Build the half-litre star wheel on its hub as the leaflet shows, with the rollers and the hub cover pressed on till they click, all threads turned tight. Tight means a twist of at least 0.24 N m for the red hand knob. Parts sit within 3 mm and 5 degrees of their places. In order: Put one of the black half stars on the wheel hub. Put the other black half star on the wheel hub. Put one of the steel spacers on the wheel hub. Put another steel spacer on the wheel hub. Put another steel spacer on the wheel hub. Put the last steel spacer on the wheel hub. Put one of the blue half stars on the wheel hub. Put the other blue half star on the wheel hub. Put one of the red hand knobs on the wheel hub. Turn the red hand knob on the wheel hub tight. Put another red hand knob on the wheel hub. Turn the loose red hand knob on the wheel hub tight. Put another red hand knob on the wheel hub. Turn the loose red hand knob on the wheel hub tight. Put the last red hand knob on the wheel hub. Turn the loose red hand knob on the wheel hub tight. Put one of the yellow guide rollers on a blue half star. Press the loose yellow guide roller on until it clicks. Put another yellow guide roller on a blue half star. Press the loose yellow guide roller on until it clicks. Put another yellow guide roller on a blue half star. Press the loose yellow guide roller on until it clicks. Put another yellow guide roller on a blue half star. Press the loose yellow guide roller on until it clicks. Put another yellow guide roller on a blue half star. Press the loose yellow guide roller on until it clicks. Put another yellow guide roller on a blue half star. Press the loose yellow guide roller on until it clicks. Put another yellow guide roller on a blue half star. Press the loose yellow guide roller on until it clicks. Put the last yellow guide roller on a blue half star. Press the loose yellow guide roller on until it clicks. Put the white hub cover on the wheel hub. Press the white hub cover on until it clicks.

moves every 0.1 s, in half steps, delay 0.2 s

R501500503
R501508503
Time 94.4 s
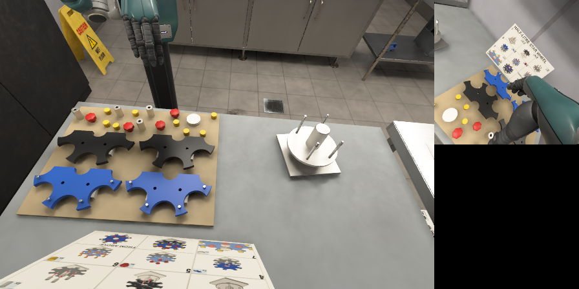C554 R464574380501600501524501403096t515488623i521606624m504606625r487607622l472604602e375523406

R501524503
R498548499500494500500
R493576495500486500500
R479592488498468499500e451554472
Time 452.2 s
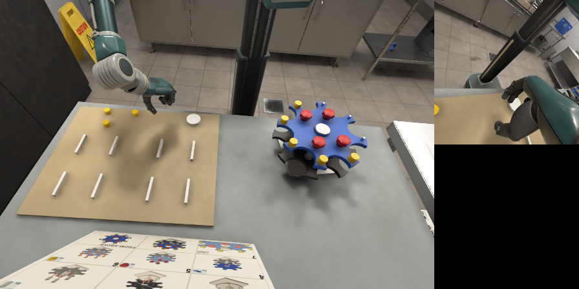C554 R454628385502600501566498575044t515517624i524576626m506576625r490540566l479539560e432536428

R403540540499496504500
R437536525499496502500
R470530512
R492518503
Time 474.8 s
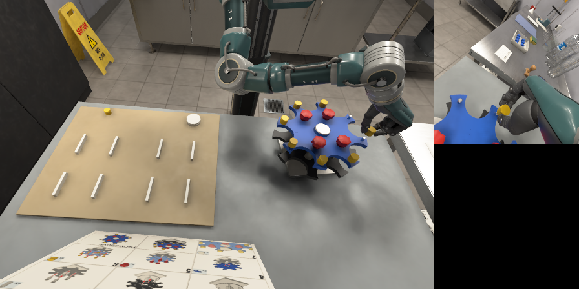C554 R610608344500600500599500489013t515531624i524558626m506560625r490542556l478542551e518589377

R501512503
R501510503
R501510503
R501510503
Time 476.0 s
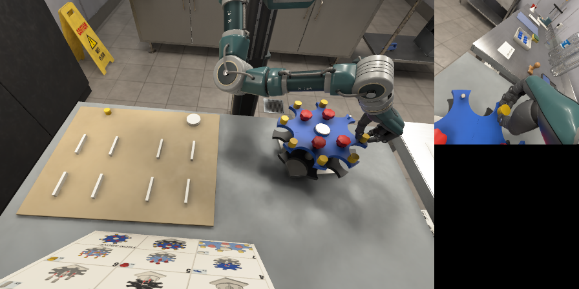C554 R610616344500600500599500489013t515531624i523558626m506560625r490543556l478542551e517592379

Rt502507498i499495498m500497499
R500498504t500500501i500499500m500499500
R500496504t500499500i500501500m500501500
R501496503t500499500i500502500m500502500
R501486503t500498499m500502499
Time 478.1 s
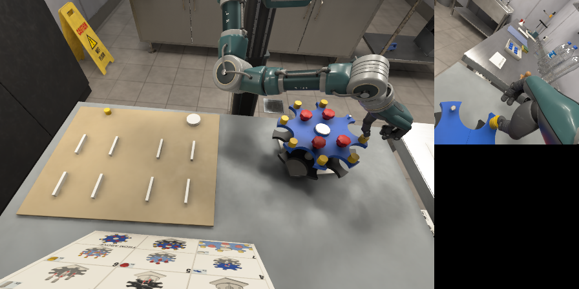C554 R614612344514599497598486489028t514527622i523570626m507570625r490540566l479539559e518594381

R504534500t502494503
R502518501503500499500
R497496503t502494502
R482472508
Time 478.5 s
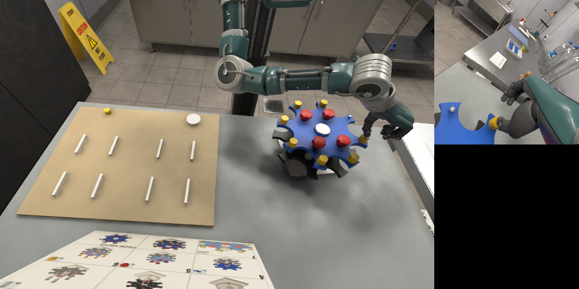C554 R615611344513599498599487489031t515525624i523570626m507570625r490540566l479539560e519593380

R452462520
R419462533498500499500t499502499
R391476544499500502500
R377480547501500503500t499503499
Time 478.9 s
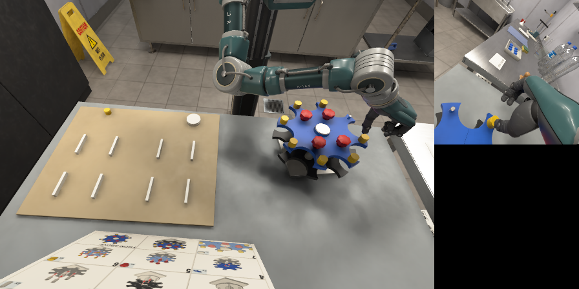C554 R611607344513599499598486489035t516520626i523570626m507570625r490540566l479539560e514593380

R372486549
R372488549501500503500
R372488549500500504500
R370488549502500505500
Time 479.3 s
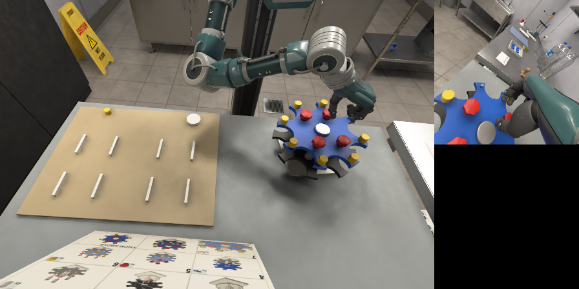C554 R587602354513599498599487489032t515523625i523570626m507570625r490540566l479539560e493595386

R368488548e380468574
R368490548
R369490550500500504500
R372490547
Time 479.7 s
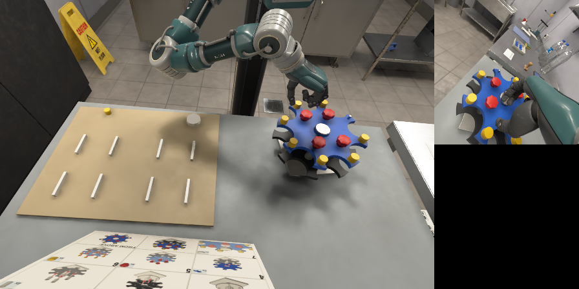C554 R559600363511599499599489489032t515523625i523570626m507570625r490540566l479539560e467590399

R390492541e401406601
R410494534501500503500e429418590
R422494530e464466587
R415494532501500503500e498526600
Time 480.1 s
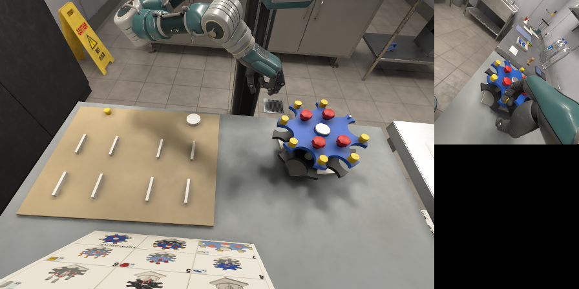C554 R531597374509600498599491489032t515523625i523570626m507570625r490540566l479539560e440571424

R402494537501500503500e518554610
R387494544502500505500e524552610
R376496549
R372496549502500505500
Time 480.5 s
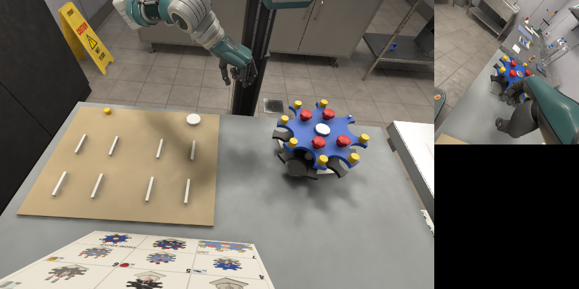C554 R516596379508600499599492489032t515523625i523570626m507570625r490540566l479539560e440575440

R369498550e525514585
R374500548500500504500e513488578
R388504545e508482563
R414510535503500503500e502480544
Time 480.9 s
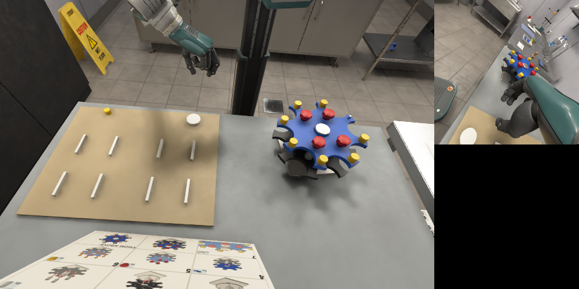C554 R489595389506600499599494489032t515523625i523570626m507570625r490540566l479539560e446581460

R447520520503502503500e504488529
R475522510
R493514502
hold
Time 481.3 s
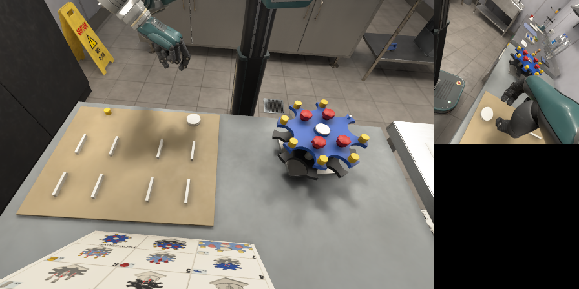C554 R471596396504600499599496489032t515523625i523570626m507570625r490540566l479539560e447578470

hold
R502500501
hold
hold
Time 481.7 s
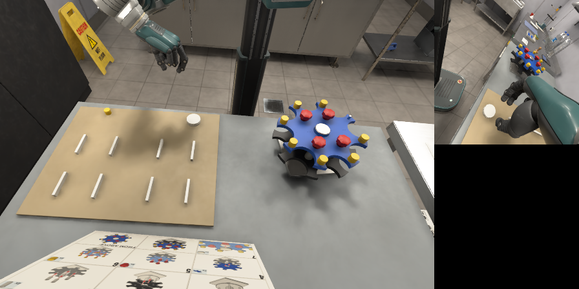C554 R469598396503600500599497489032t515523625i523570626m507570625r490540566l479539560e448578471

R503500499
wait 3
Re495492502
Re488474508
Re482458514
Re481450516
Re482454512
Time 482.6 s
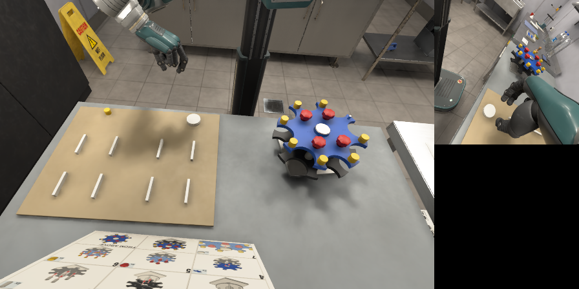C554 R469598396503600500599497489032t515523625i523570626m507570625r490540566l479539560e447576472

hold
hold
hold
R502514501t500497499i500503499m500503500e507516498
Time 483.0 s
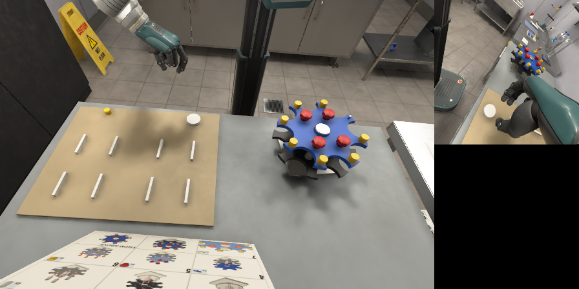C554 R470598396504600500599496489032t515523625i523570626m507570625r490540566l479539560e443567474

R498530499t500494499i500506499m500506500e513530499
R483550500t500495500i500505500e515530499
R460564498e510518502
R428568498499500502500e501506496
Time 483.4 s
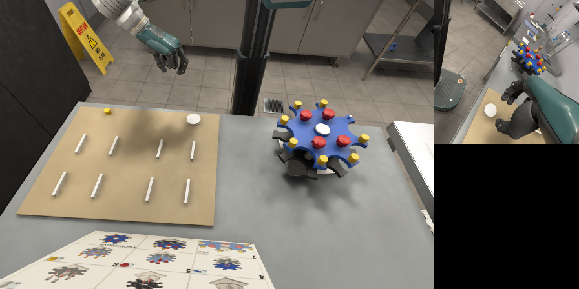C554 R469601396504600500599496489037t515521624i523573625m507573625r490540566l479539560e445570474

R400564498e492498486
R383558498e486494475
R379550498501500503500e482492463
R379546498500500504500e477488453
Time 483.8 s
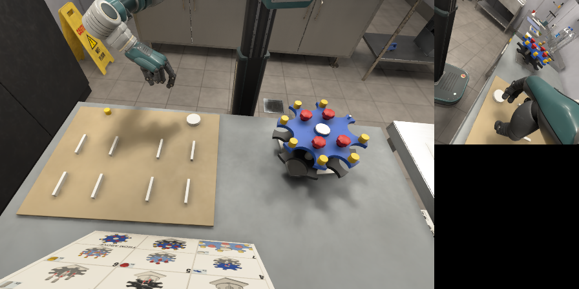C554 R455614396503600500599497489043t515518624i523576626m507576625r490540566l479539560e445573473

R377544496e473482442
R377546496e468472432
R380546495500498504500e468468417
R393546495e476476407
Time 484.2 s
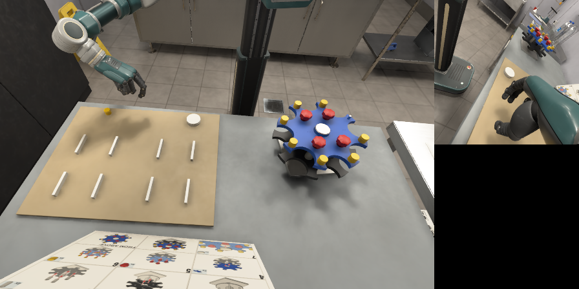C554 R426626395503600500599497489043t515518625i523576626m507576625r490540566l479539560e440569461

R413544497e485486404
R448538497499500504500
R477528498
R496514500
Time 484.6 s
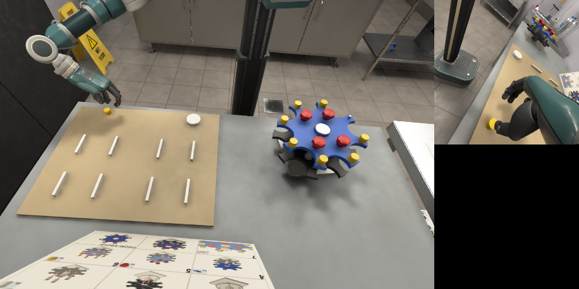C554 R406635394502600500599498489043t515518625i523576626m507576625r490540566l479539560e436566448

hold
R504498501
hold
R506500502t500505500i500497500m500497500
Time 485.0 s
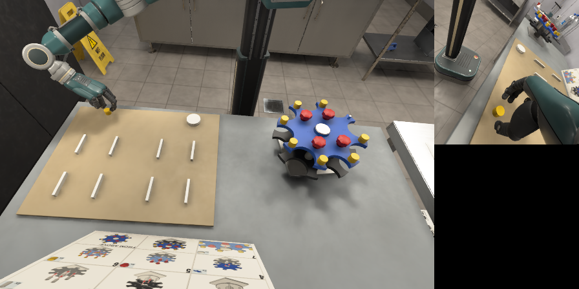C554 R402639394500600500599500489043t515518625i523576626m507576625r490540566l479539560e436567442

R507506505t500507500i500495500m500495500
R509516505i500495500
R509518505t500505500i500495500m500495500
R506516502t500504500i500494500m500495500
R504508501t500504500i500494500m500495500
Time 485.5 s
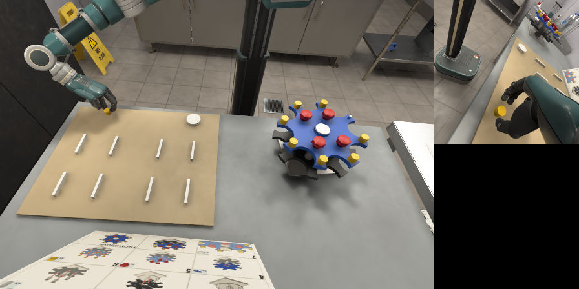C554 R403641394500600500599500489033t515523625i523571626m507572625r490540566l479539560e437568442

Rt500505500i500494500m500495500
Rt500505500i500494500m500495500
Rt500504500i500494500m500495500
Rt500505500i500494500m500495500
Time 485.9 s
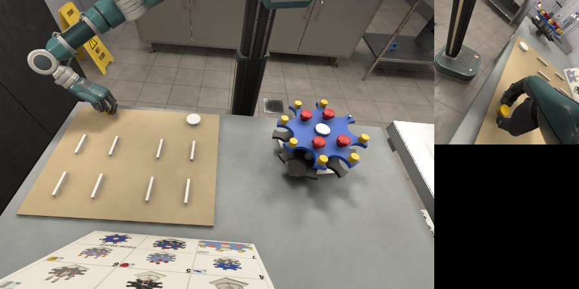C554 R403643394500600500599500489022t515528625i523564626m507566625r490540566l479539560e437569441

Rt500503499i500498499m500499499
Rt501509497i499497498m499498498r500501498l500501498
R506496502t501515495i499495497m499495497r500500497l501500497
R506482502t501515495i499493498r500500497l501500497
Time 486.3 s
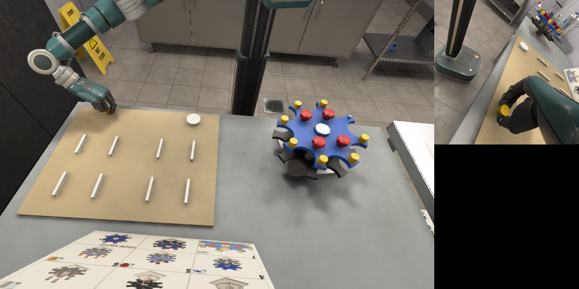C554 R403643394500600500599500489016t515530625i524560626m507562626r490540566l479539560e437569441

R510466502m500494498r500500497l501501497
R530442501r500500497l501500497
R555424497m500493498r500500497l500500498
R578408493r500500497l500500498
